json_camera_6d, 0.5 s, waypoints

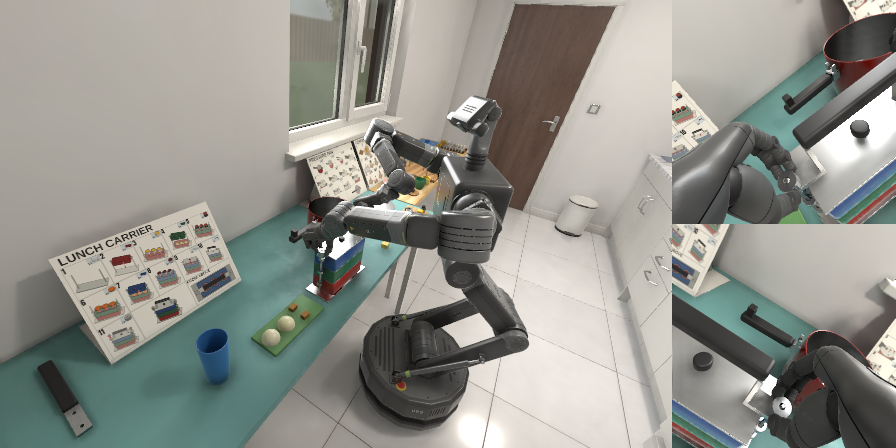R 83 1 1125, -21 90 38, -84 -36 39, 17, tips 15 30 124, 24 60 125, 6 64 125, -9 41 57, -21 40 52. L -43 85 970, 2 78 63, 69 44 -57, 17, tips 16 -30 124, 24 -62 125, 6 -62 124, -10 -41 57, -21 -40 52. Base. Camera 764, 9 -85 -51
{"right": {"position": [0.083, 0.001, 1.125], "rotation": [-0.494, 0.243, -0.835, -0.844, -0.365, 0.393], "gripper": 0.017, "thumb": [0.015, 0.030, 0.124], "index": [0.024, 0.060, 0.125], "middle": [0.006, 0.064, 0.125], "ring": [-0.009, 0.041, 0.057], "little": [-0.021, 0.040, 0.052]}, "left": {"position": [-0.043, 0.085, 0.970], "rotation": [0.719, -0.446, 0.533, 0.695, 0.443, -0.567], "gripper": 0.017, "thumb": [0.016, -0.030, 0.124], "index": [0.024, -0.062, 0.125], "middle": [0.006, -0.062, 0.124], "ring": [-0.010, -0.041, 0.057], "little": [-0.021, -0.040, 0.052]}, "base": [0.000, 0.000, 0.000]}

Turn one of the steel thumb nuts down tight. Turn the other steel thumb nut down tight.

{"right": {"position": [0.083, 0.002, 1.124], "rotation": [-0.876, -0.008, -0.482, -0.404, -0.533, 0.743], "gripper": 0.003, "thumb": [0.016, 0.033, 0.123], "index": [0.023, 0.057, 0.124], "middle": [0.006, 0.061, 0.125], "ring": [-0.010, 0.042, 0.058], "little": [-0.022, 0.041, 0.053]}, "left": {"position": [-0.045, 0.085, 0.970], "rotation": [0.983, -0.159, 0.096, 0.168, 0.548, -0.820], "gripper": 0.002, "thumb": [0.013, -0.042, 0.120], "index": [0.023, -0.057, 0.123], "middle": [0.006, -0.058, 0.123], "ring": [-0.010, -0.042, 0.056], "little": [-0.022, -0.042, 0.051]}, "base": [0.000, 0.000, 0.000]}
